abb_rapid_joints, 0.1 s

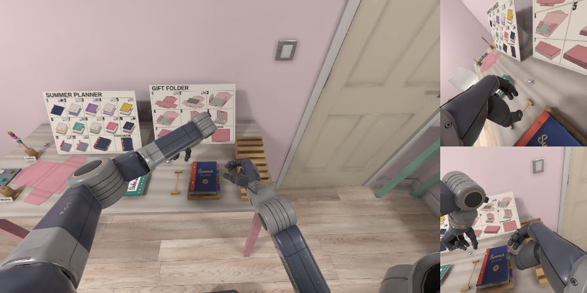R joints -36 -7 17 122 -7 -48 65, 482 -64 178, 49 62 -61, 85 -48 20, 13, tips 15 33 124, 24 61 126, 6 61 125, -10 40 66, -21 39 60. L joints 3 72 -77 54 32 -105 113, 611 114 120, 3 2 -100, -37 -93 -3, 32, tips 15 -23 124, 24 -71 125, 6 -70 125, -10 -40 66, -21 -40 59. Torso joints 600. Base. Camera 115 -7 664, 71 -6 -70, -8 -100 0
T_ROB_R: MoveAbsJ [-36.2,-7.0,17.0,122.0,-7.4,-47.5,64.8], vmax, fine, tool0;
T_ROB_R: g_MoveTo 13.1;
T_ROB_R: Set_thumb [14.6,32.8,124.2];
T_ROB_R: Set_index [23.9,61.1,125.8];
T_ROB_R: Set_middle [6.4,60.7,125.2];
T_ROB_R: Set_ring [-10.0,40.0,65.9];
T_ROB_R: Set_little [-21.0,38.6,59.7];
T_ROB_L: MoveAbsJ [3.3,71.6,-77.0,53.6,31.8,-104.9,112.6], vmax, fine, tool0;
T_ROB_L: g_MoveTo 32.1;
T_ROB_L: Set_thumb [14.8,-23.3,124.4];
T_ROB_L: Set_index [23.7,-70.6,125.4];
T_ROB_L: Set_middle [6.4,-70.3,125.4];
T_ROB_L: Set_ring [-9.9,-40.2,66.3];
T_ROB_L: Set_little [-21.0,-39.5,58.9];
Set_torso [600.3];
Set_base [0.0,0.0,0.0];

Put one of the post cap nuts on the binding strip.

T_ROB_R: MoveAbsJ [-36.2,-7.0,16.9,122.0,-7.5,-47.4,64.8], vmax, fine, tool0;
T_ROB_R: g_MoveTo 13.6;
T_ROB_R: Set_thumb [14.6,32.0,124.5];
T_ROB_R: Set_middle [6.3,60.6,125.5];
T_ROB_R: Set_ring [-10.2,39.9,65.1];
T_ROB_R: Set_little [-20.6,38.6,59.7];
T_ROB_L: MoveAbsJ [7.9,72.4,-79.2,55.6,32.4,-98.2,104.1], vmax, fine, tool0;
T_ROB_L: g_MoveTo 32.4;
T_ROB_L: Set_thumb [14.7,-23.5,124.4];
T_ROB_L: Set_index [23.8,-70.1,125.3];
T_ROB_L: Set_middle [6.4,-70.3,125.2];
T_ROB_L: Set_little [-21.4,-39.5,58.6];
